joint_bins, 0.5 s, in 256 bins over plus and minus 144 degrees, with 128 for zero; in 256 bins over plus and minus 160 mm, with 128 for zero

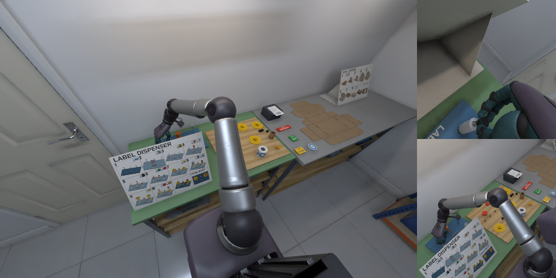R joints 12 60 35 63 7 68 -100, 611 162 121, 0 0 -100, -27 96 0, 9, tips 16 37 123, 23 60 125, 6 62 125, -10 43 56, -22 42 51. Torso joints 699. Base. Camera 16 125 763, 62 -25 -75, -37 -93 0

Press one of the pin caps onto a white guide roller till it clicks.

128 128 128 128 128 128 128 0 128 128 128 128 128 128 128 128 128 128 128 128 128 128 128 128 128 128 128
